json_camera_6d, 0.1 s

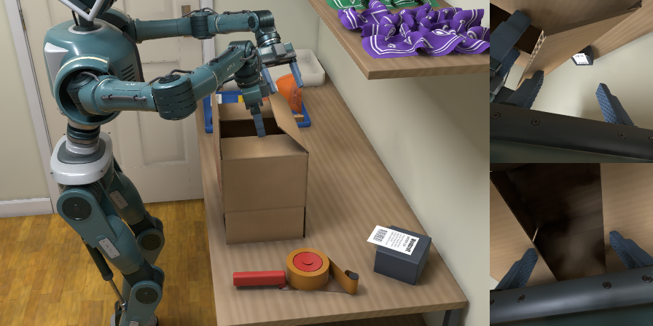R 39 -113 1580, 23 82 53, -8 -53 85, 109. L 116 -217 1617, 34 93 -18, 88 -24 40, 80. Base. Camera 1828, -1 -85 -53
{"right": {"position": [0.039, -0.113, 1.580], "rotation": [-0.970, 0.237, 0.057, -0.080, -0.529, 0.845], "gripper": 0.109}, "left": {"position": [0.116, -0.217, 1.617], "rotation": [-0.332, 0.290, 0.898, 0.881, -0.244, 0.405], "gripper": 0.080}, "base": [0.000, 0.000, 0.000]}

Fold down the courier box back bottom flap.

{"right": {"position": [0.041, -0.112, 1.579], "rotation": [-0.968, 0.244, 0.061, -0.080, -0.531, 0.844], "gripper": 0.109}, "left": {"position": [0.108, -0.207, 1.623], "rotation": [-0.309, 0.270, 0.912, 0.902, -0.223, 0.371], "gripper": 0.080}, "base": [0.000, 0.000, 0.000]}
